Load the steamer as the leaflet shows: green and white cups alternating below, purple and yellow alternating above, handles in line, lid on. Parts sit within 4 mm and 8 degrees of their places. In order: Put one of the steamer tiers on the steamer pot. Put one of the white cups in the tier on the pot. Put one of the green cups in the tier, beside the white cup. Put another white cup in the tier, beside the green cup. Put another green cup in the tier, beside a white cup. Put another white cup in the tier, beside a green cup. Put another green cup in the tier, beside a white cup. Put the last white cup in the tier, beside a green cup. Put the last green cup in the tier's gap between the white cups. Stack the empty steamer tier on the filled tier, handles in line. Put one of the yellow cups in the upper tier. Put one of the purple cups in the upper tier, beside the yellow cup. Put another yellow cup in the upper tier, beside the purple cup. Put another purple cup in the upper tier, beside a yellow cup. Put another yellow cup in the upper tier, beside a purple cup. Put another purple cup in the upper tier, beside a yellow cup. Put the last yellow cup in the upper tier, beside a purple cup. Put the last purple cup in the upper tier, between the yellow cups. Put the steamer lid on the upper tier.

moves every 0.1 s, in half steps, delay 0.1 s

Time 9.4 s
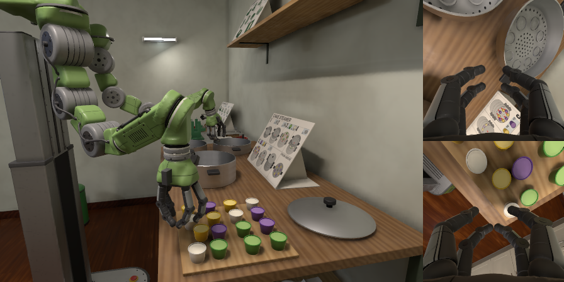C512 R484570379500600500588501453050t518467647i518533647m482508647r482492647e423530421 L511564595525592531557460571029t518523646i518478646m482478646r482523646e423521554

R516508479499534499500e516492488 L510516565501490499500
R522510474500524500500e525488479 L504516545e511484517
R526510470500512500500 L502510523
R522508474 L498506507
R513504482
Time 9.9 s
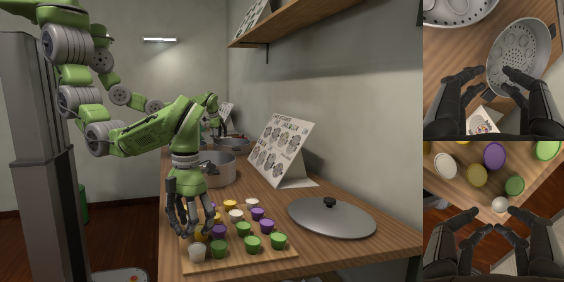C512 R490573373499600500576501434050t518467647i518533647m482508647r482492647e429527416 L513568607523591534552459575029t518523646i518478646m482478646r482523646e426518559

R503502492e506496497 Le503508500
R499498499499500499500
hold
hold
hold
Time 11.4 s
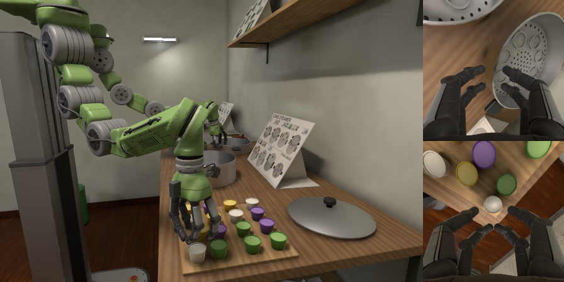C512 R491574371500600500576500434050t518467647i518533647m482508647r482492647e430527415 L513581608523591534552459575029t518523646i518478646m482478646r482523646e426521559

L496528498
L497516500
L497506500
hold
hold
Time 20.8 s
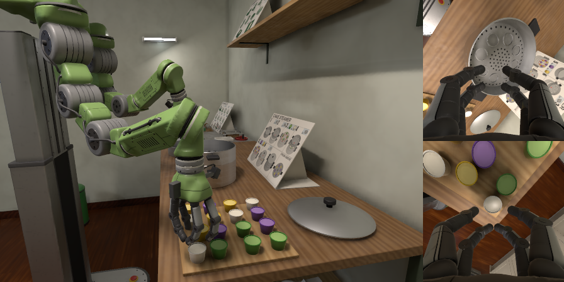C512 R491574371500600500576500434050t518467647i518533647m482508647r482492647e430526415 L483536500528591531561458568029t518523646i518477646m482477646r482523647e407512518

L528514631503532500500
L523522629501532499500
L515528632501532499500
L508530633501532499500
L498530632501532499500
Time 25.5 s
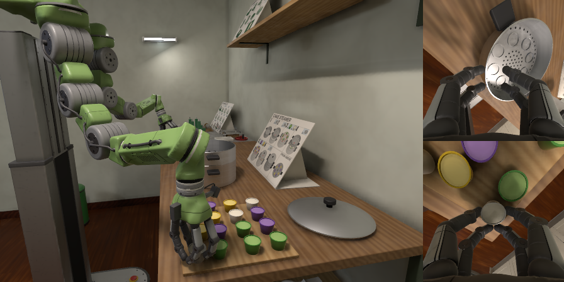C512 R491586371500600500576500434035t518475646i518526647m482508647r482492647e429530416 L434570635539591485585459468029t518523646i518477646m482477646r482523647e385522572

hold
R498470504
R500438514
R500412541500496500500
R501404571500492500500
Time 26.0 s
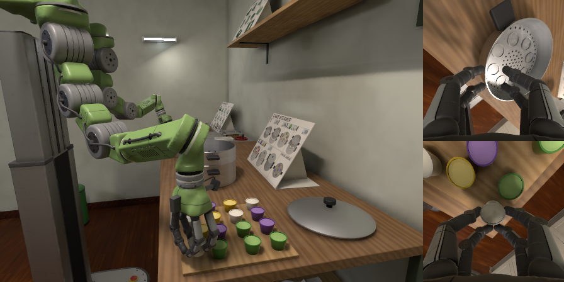C512 R491578373500600500576500435034t518474646i518525646m482508647r482492647e428528418 L434570635539591485585459468029t518523646i518477646m482477646r482523647e385522572

R504412598500486500500
R507426615501482501500
R505442625501480501500
R506452629501478501500
R506462632503478503500
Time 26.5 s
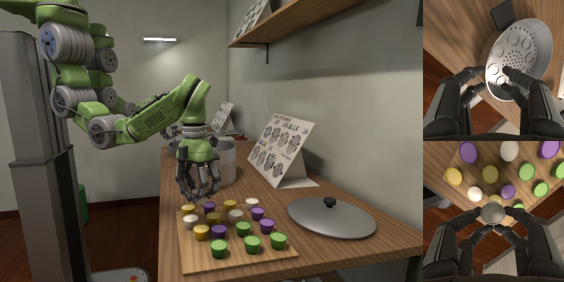C512 R493558400501600499584498446034t518474646i518525646m482508647r482492647e425523430 L434570635539591485585459468029t518523646i518477646m482477646r482523647e385522572

R506468635504478502500
R506474635503480500500
R508476636501480501500
R506478637501478501500
R506478637503478500500
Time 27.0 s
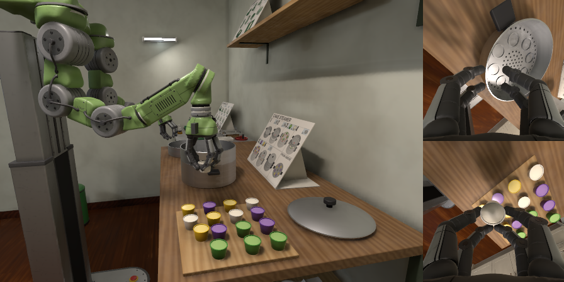C512 R495551435500600499593499463034t518474646i518525646m482508647r482492647e424516441 L434570635539591485585459468029t518523646i518477646m482477646r482523647e385522572

R506478637503478500500
R506478635503478500500
R506478635503478500500
R506478635503478500500
R506478637503478500500
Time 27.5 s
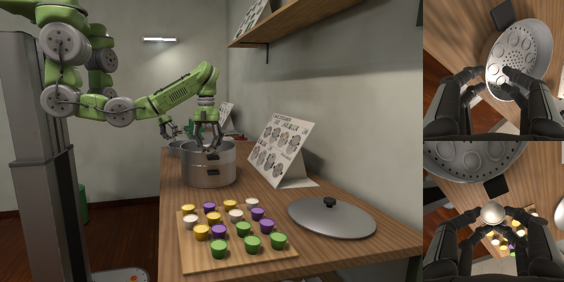C512 R498546470500600499598500482034t518474646i518525646m482508647r482492647e430511453 L434570635539591485585459468029t518523646i518477646m482477646r482523647e385522572

R506480637501480499500
R505482636501480499500
R506486635503480500500
R506492635504482499500 L497498497
R505500627503486497500
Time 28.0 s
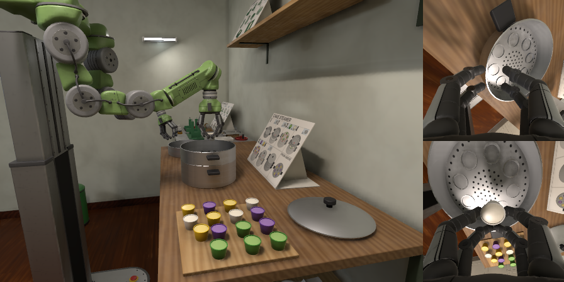C512 R501542506499600499600501500034t518474646i518525646m482508647r482492647e440506471 L434570635539591485585459468029t518523646i518477646m482477646r482523647e385522571

R503510602
R501518574
R499520540
R498516516
R497510500
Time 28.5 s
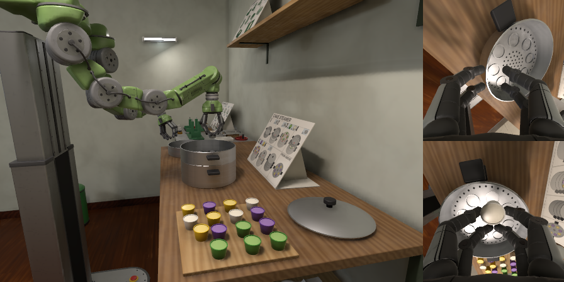C512 R502546527500600499600500504034t518474646i518525646m482508647r482492647e444507482 L434570635539591485585459468029t518523646i518477646m482477646r482523647e385522571

hold
Re493460496
R499498499
R499502499
R497518497
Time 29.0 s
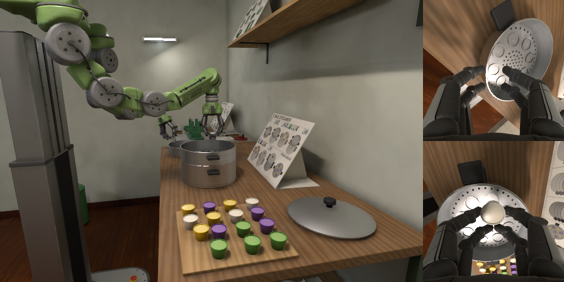C512 R502547527501600500600499504034t518474646i518525646m482508647r482492647e444508481 L434570635539591485585458468029t518523646i518477646m482477646r482523647e385522571

R496536496501498501500
R496550496
R497552497
R497546497
R497536497
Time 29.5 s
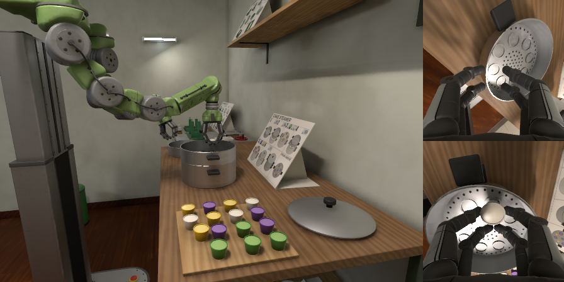C512 R502558527500600500600500505034t518474646i518525646m482508647r482492647e442514480 L434570635539591485585458468029t518523646i518477646m482477646r482523647e385522571

R497524497
R497514497
hold
hold
hold
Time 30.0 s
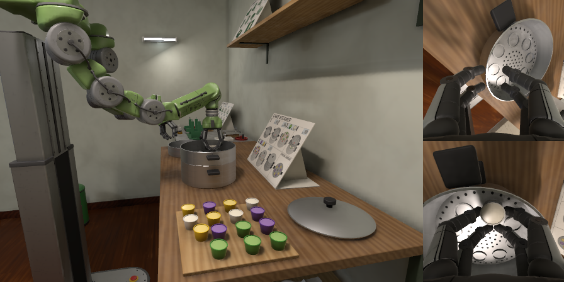C512 R502563527500600500600500505034t518474646i518525646m482508647r482492647e442516480 L434570635539591485585458468029t518523646i518477646m482477646r482523647e385522571

hold
hold
R499498496
hold
hold
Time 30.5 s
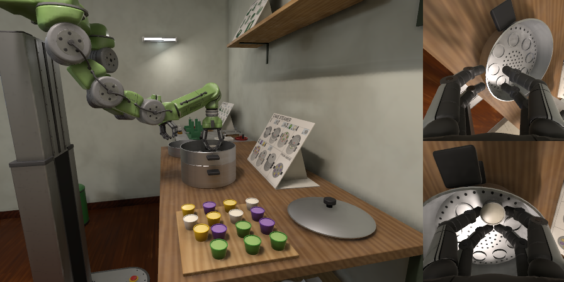C512 R502563527500600500600500505034t518474646i518525646m482508647r482492647e442516480 L434570635539591485585458468029t518523646i518477646m482477646r482523647e385522571

hold
Rt500489500i500510500
Rt500484499
Rt500484499
Rt500496500i500506500
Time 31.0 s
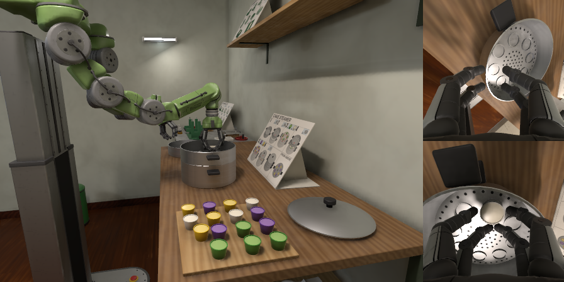C512 R502563527500600500600500505057t518460646i518533646m482508647r482492647e442516480 L434570635539591485585458468029t518523646i518477646m482477646r482523647e385522571

Rt500505501i500501501
Rt500508501
Ri500498501
Rt500503500i500498500
hold
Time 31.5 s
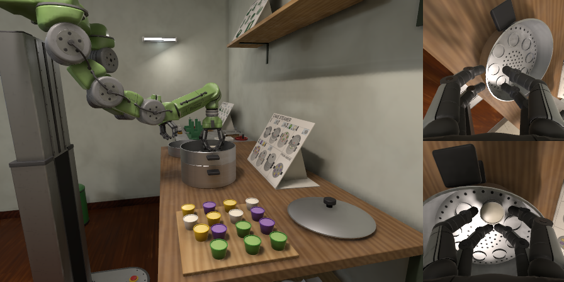C512 R502563527500600500600500505050t518467647i518533647m482508647r482492647e442516480 L434570635539591485585458468029t518523646i518477646m482477646r482523647e385522571

hold
R499470490
R499442479
R501426452500498500500
R502428418499494501500
R503444390499490501500
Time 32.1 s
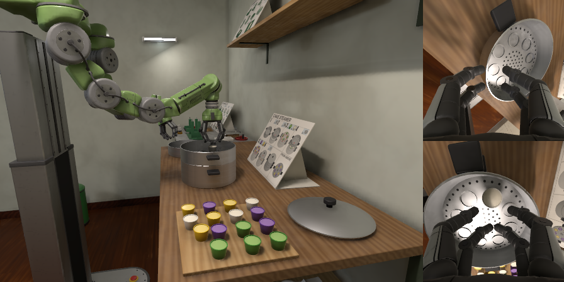C512 R502550518501600500600499507050t518467647i518533647m482508647r482492647e442513475 L434570635539591485585458468029t518523646i518477646m482477646r482523647e385522571

R503470373499488501500
R504492364499486501500
R506504364499486501500
R506514364499486501500
R505520366499488501500
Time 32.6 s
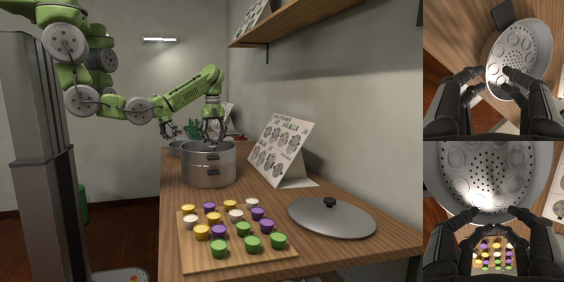C512 R503547484501600501598499519050t518467647i518533647m482508647r482492647e436513458 L434570635539591485585458468029t518523646i518477646m482477646r482523647e385522572

R504524367497486503500
R504526367499486501500
R505528366499486501500
R505528366497486500500
R504528367497486500500
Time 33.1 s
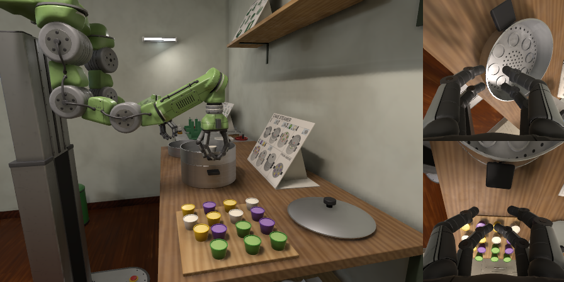C512 R505554450500600501595500531050t518467647i518533647m482508647r482492647e432517444 L434570635539591485585458468029t518523646i518477646m482477646r482523647e385522572

R504528367497488500500
R505526369499488499500
R505526369500486500500
R503526370500486500500
R503528370497486500500
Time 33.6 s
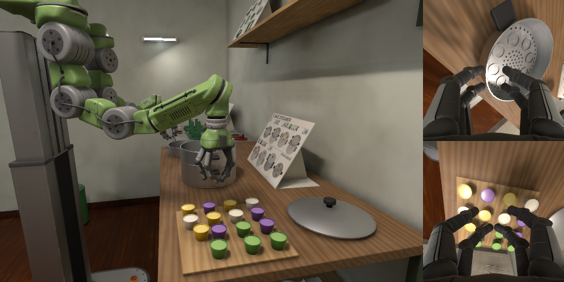C512 R506561416499600501591500542050t518467647i518533647m482508647r482492647e434519432 L434570635539591485585458468029t518523646i518477646m482477646r482523647e385522572

R503530370497488500500
R505532371499488499500
R505534374499490499500
R505534383497492497500
R503530404
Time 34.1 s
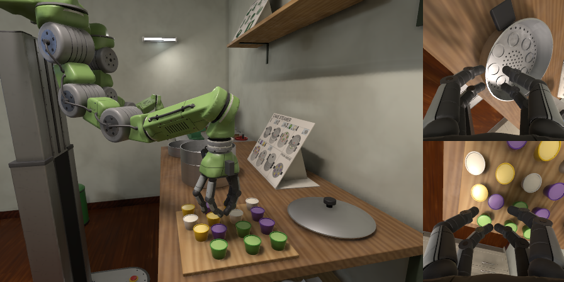C512 R507570383499600501586500551050t518467647i518533647m482508647r482492647e440518418 L434570635539591485585458468029t518523646i518477646m482477646r482523647e385522572

R500528431
R501520460
R500514483
R499506496
Re503456500
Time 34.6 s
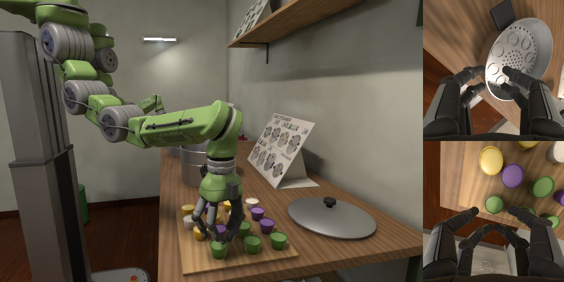C512 R507576373500600500586500551050t518467647i518533647m482508647r482492647e441517413 L434570635539591485585459468029t518523646i518477646m482477646r482523647e385522572

R499498501500500500500
hold
hold
hold
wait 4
R500520503
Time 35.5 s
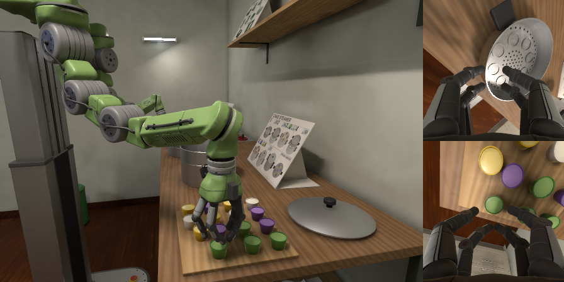C512 R508576373500600500586500551050t518467647i518533647m482508647r482492647e441517413 L434570635539591485585459468029t518523646i518477646m482477646r482523647e385522572

R501540504
R500544503
R500536500
R497528500
R499516501
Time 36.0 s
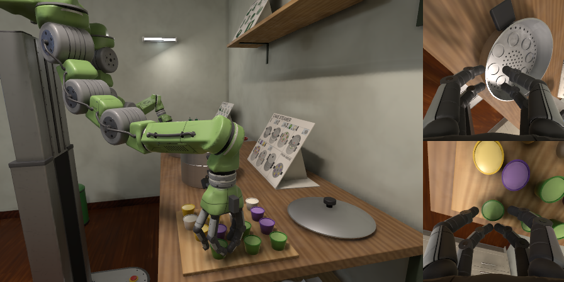C512 R508585374499600500586501551050t518467647i518533647m482508647r482492647e442519413 L434570635539591485585459468029t518523646i518477646m482477646r482523647e385522572

hold
R497500500
hold
hold
Rt500509500i500492500
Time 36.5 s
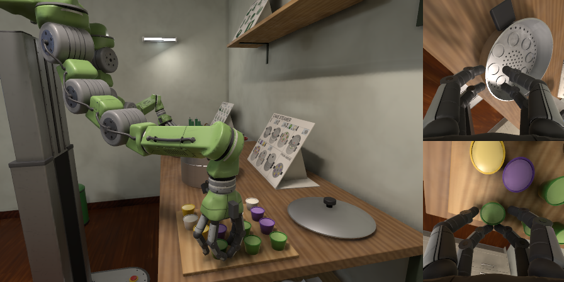C512 R508586374500600500586500551050t518467647i518533647m482508647r482492647e442519413 L434570635539591485585459468029t518523646i518477646m482477646r482523647e385522572

hold
hold
Rt500502500i500497500
Rt500502500i500495499
Rt500503500i500493499
Rt500505499i500491498
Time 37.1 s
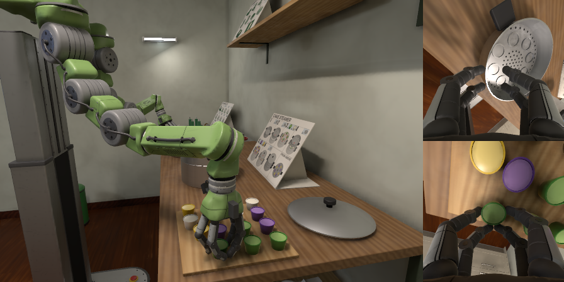C512 R508586374500600500586500551036t518474647i518526647m482508647r482492647e442519413 L434570635539591485585459468029t518523646i518477646m482477646r482523647e385522572

Ri500491498
Rt500507497i500490497
hold
hold
hold
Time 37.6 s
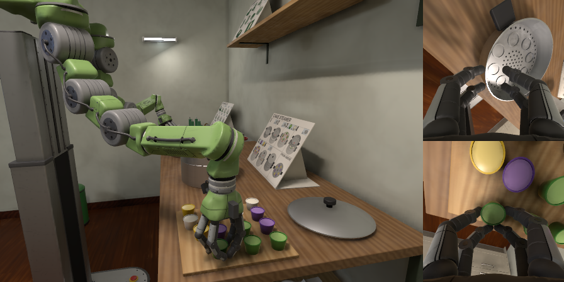C512 R508586374500600500586500551034t518475646i518525647m482508647r482492647e442519413 L434570635539591485585459468029t518523646i518477646m482477646r482523647e385522572

R497470506
R495438515
R493412539
R488406566500500500500
R485412592
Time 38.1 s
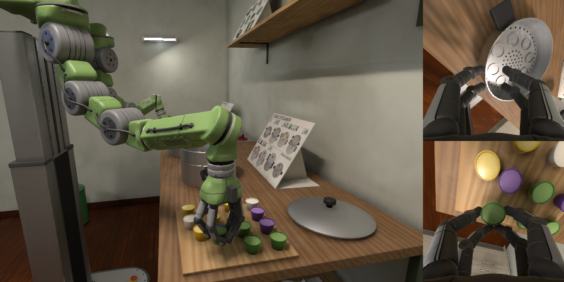C512 R507576377500600500586500551034t518475646i518525647m482508647r482492647e440519415 L434570635539591485585459468029t518523646i518477646m482477646r482523647e385522572

R483424610
R483440621
R482452627
R481462628
R481468628
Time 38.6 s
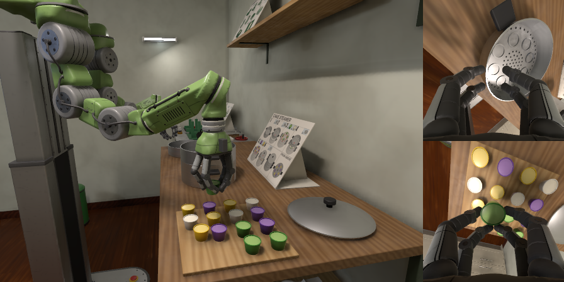C512 R503557409501600499586500551034t518475646i518525647m482508647r482492647e432518431 L434570635539591485585459468029t518523646i518477646m482477646r482523647e385522572

R480472630
R480476632
R480478632
R480478632
R481478631503498500500
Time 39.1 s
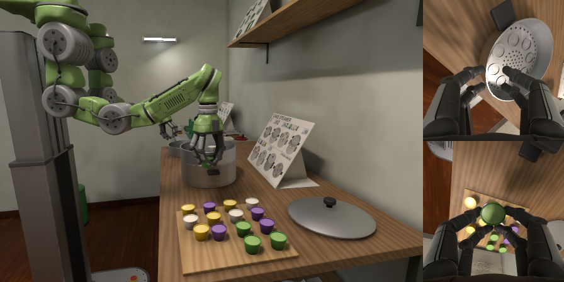C512 R499550443500600499586500551034t518475646i518525647m482508647r482492647e427515443 L434570635539591485585459468029t518523646i518477646m482477646r482523647e385522572

R480478632
R480478632
R480478630
R480480630
R480480632
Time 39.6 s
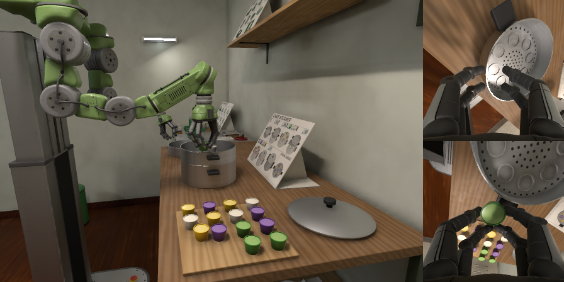C512 R495545477500600499585500552034t518475646i518525647m482508647r482492647e427510455 L434570635539591485585459468029t518523646i518477646m482477646r482523647e385522572

R480484632
R480486630
R480494627
R480500621
R483512599
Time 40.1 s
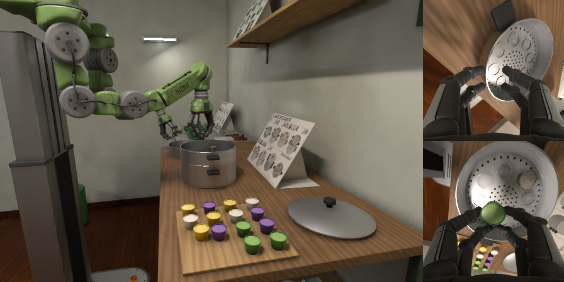C512 R490543512500600499585501552034t518475646i518525647m482508647r482492647e432508472 L434570635539591485585459468029t518523646i518477646m482477646r482523647e385522571

R488520569
R493520534
R495516513
R497508500
hold
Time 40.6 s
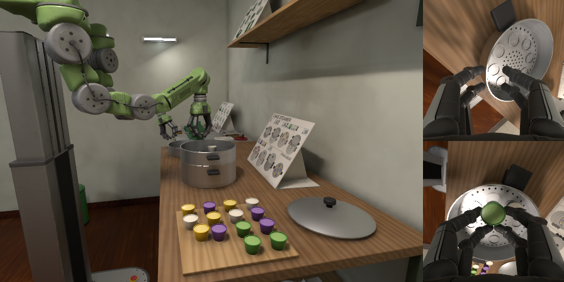C512 R488547525500600500585500552034t518475646i518525647m482508647r482492647e434512477 L434570635539591485585459468029t518523646i518477646m482477646r482523647e385522571

hold
hold
hold
hold
R500498494
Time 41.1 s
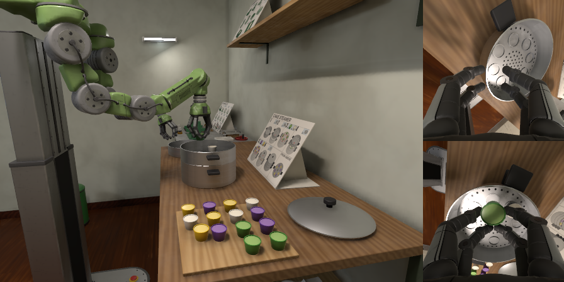C512 R488547525500600500585500552034t518475646i518525647m482508647r482492647e434512477 L434570635539591485585458468029t518523646i518477646m482477646r482523647e385522571

hold
hold
hold
R497518497
R496538496e494522497
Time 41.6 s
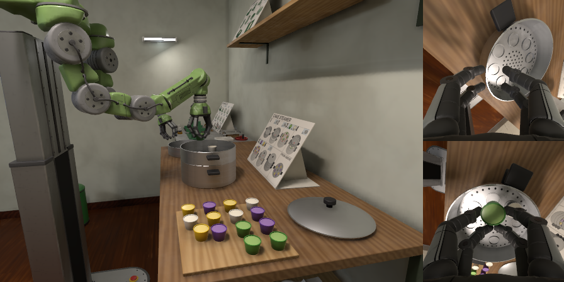C512 R489548525500600500585500552034t518475646i518525647m482508647r482492647e434513477 L434570635539591485585458468029t518523646i518477646m482477646r482523647e385522571

R496552496e492524494
R497552497e494526497 Le501500501
R497548497500498500500
R497536497
R499522499
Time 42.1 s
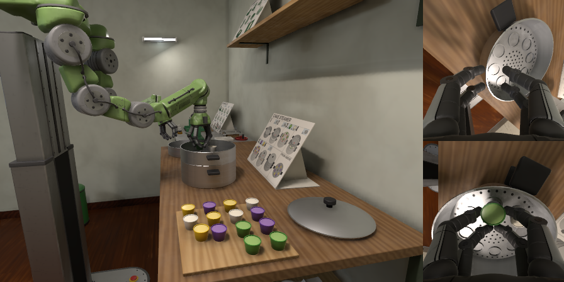C512 R488561525500600500585500553034t518475646i518525647m482508647r482492647e432519476 L434570635539591485585458468029t518523646i518477646m482477646r482523647e385522571

R497512497
R499504499
hold
hold
hold
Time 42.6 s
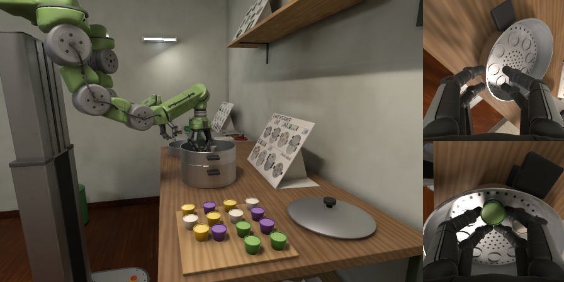C512 R488563525500600500585500553034t518475646i518525647m482508647r482492647e432520475 L434570635539591485585458468029t518523646i518477646m482477646r482523647e385522571

R499498496t500489500i500510500
Rt500484499
Rt500483499i500510500
Rt500496500i500505500
Rt500506501i500501500
Rt500508501i500498500
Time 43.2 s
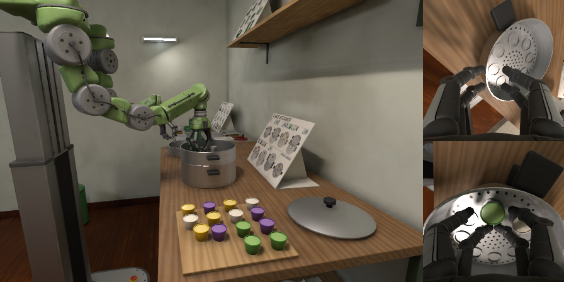C512 R488563525500600500585500553058t518460646i518534647m482508647r482492647e432520475 L434570635539591485585458468029t518523646i518477646m482477646r482523647e385522571

Rt500506501
hold
Rt500501500
hold
hold
R502472490
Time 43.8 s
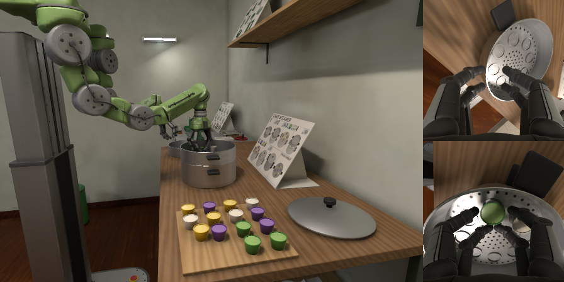C512 R488563525500600500585500553049t518467647i518533647m482508647r482492647e432520475 L434570635539591485585458468029t518523646i518477646m482477646r482523647e385522571

R508446479500498500500
R524434453500482500500
R539440427500466500500
R548454408500452500500
R552470401499442501500
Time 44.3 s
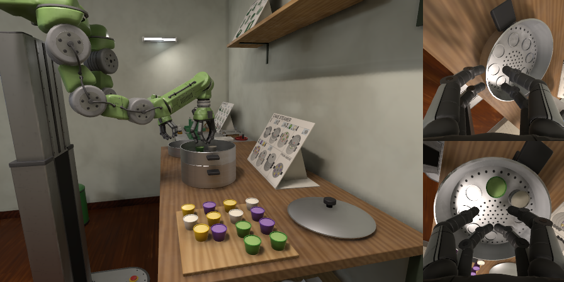C512 R496550511501600501572499569049t518467647i518533647m482508647r482492647e435512470 L434570635539591485585458468029t518523646i518477646m482477646r482523647e385522571

R554482400499438501500e515450458 Le501502501
R554490400499438501500
R552496401499438499500
R552502401499438499500
R554500400499438499500
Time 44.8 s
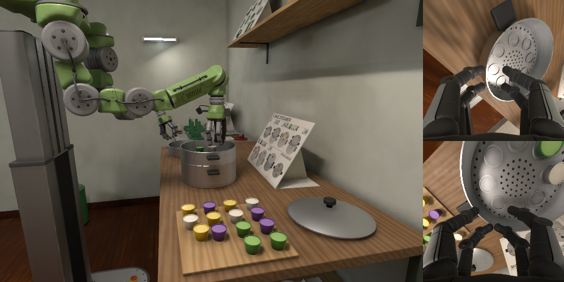C512 R508548488500600500529500596049t518467647i518533647m482508647r482492647e438505461 L434570635539591485585458468029t518523646i518477646m482477646r482523647e385522572

R554506400500438500500
R554510400500438500500
R554514400499438499500
R552520401500438497500
R549528404500438497500
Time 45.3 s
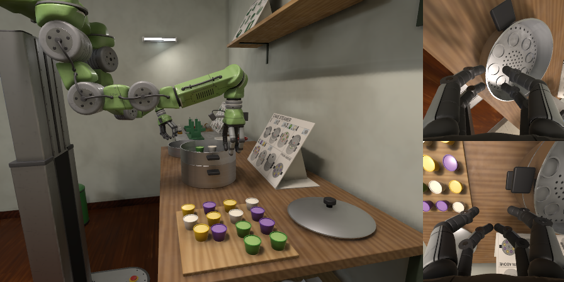C512 R524551459499600501468499595049t518467647i518533647m482508647r482492647e449499449 L434570635539591485585458468029t518523646i518477646m482477646r482523647e385522572

R549538407499438499500
R546548412499440499500
R540564423500450497500
R533576436500460497500
R521574458500478497500
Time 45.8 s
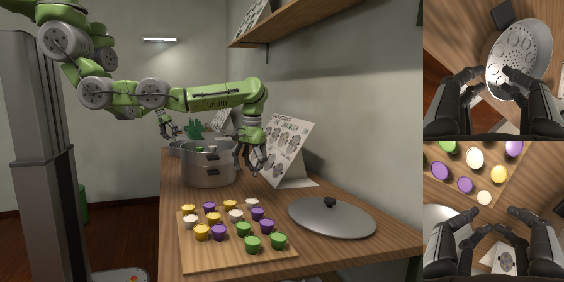C512 R535566438499600501427499569049t518467647i518533647m482508647r482492647e459498440 L434570635539591485585458468029t518523646i518477646m482477646r482523647e385522572

R510560479499492496500
R502540493
R499522499
R497510500
hold
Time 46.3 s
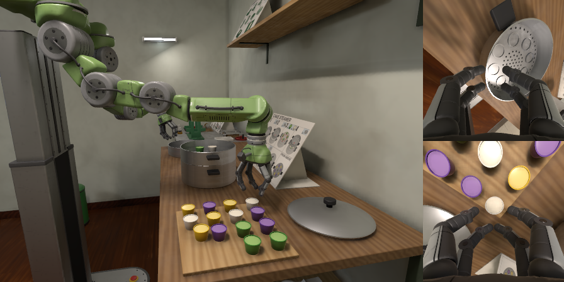C512 R537575435500600500425500566049t518467647i518533647m482508647r482492647e461501439 L434570635539591485585458468029t518523646i518477646m482477646r482523647e385522572

R497500500500500500500
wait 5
R497498500
hold
hold
hold
